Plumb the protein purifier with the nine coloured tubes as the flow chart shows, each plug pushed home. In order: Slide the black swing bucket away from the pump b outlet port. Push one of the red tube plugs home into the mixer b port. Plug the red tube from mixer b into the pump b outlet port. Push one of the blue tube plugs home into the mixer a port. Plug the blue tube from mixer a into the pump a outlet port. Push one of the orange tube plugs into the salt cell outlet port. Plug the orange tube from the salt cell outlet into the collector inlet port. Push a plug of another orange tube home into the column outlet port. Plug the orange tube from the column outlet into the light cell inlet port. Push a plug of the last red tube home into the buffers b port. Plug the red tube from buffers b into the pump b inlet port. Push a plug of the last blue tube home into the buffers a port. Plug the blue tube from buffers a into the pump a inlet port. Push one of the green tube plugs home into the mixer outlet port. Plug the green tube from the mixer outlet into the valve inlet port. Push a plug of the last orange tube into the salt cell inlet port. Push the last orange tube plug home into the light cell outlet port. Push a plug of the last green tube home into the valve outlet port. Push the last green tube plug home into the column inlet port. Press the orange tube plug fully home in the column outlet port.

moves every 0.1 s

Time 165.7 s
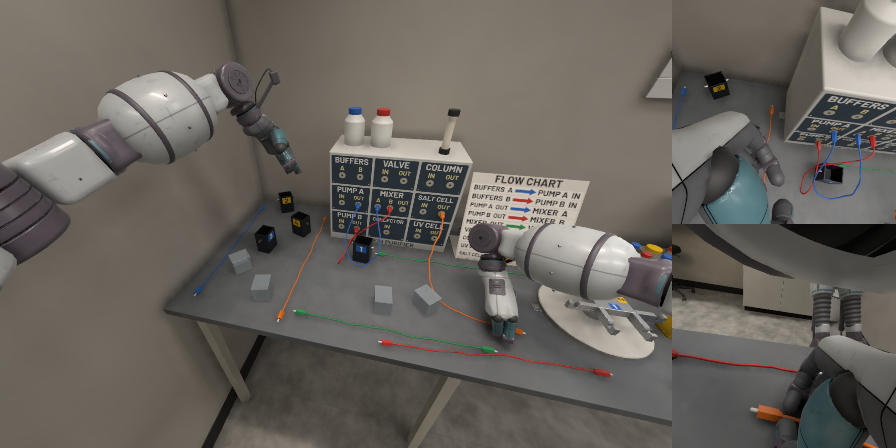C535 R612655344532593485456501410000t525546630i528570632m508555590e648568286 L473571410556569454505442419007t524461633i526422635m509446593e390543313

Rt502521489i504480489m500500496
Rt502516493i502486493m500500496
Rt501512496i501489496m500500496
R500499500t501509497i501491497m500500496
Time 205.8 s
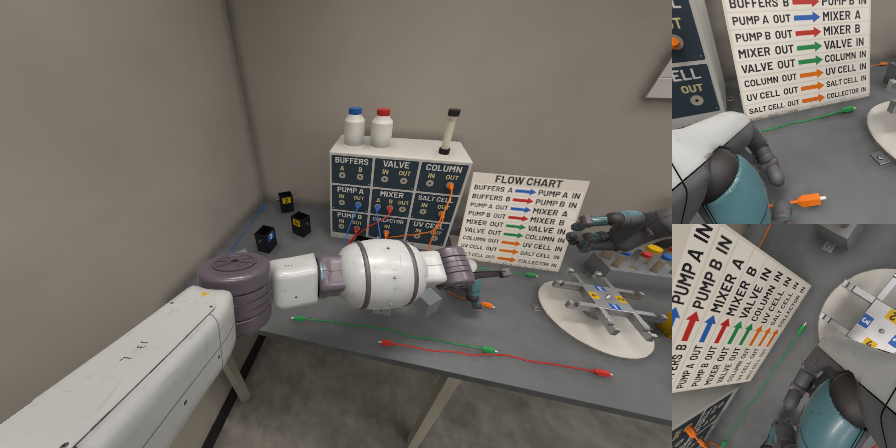C535 R643592372409527532535591524007t524539633i526578636m508555593e670566233 L601648366546588484473496404007t524461633i526422635m509446593e457586320

L513517497e514523489
L511519497
L504515500
L501510500
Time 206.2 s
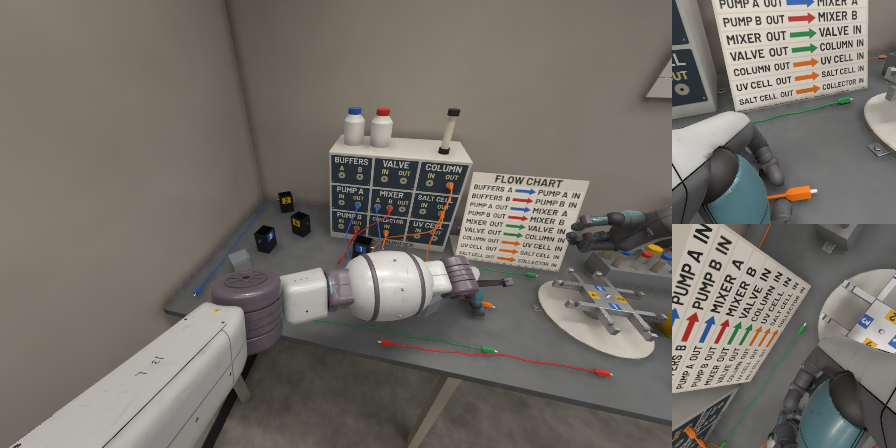C535 R643592372409527532535591524007t524539633i526578636m508555593e670566233 L604655365545588484473496404007t524461633i526422635m509446593e461593317

L499507500
hold
Lt500497499i500503499m500500499
Lt501490496i502509496m500500496
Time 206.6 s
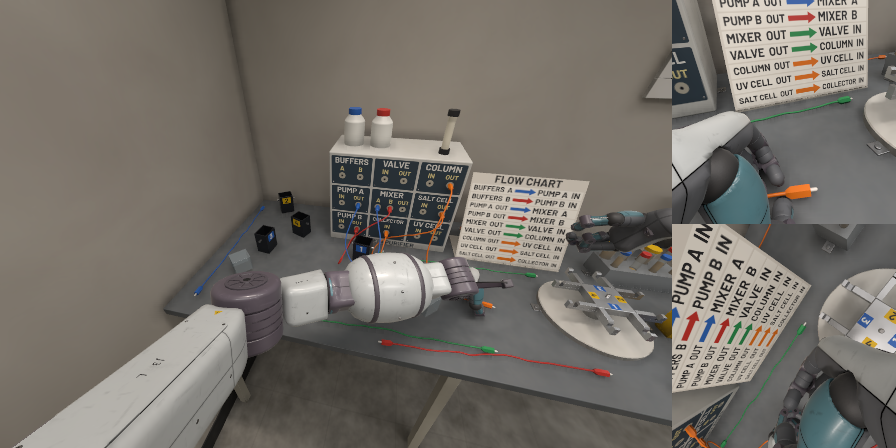C535 R643592372409527532535591524007t524539633i526578636m508555593e670566234 L605655365546588484473497404005t525460633i527423634m509445592e461594317

L499504500500500500500t502482492i503517492
Lt503478489i504520490m500500496
Lt502483492i503515493m500500496
Lt502484492i503515493m500500496
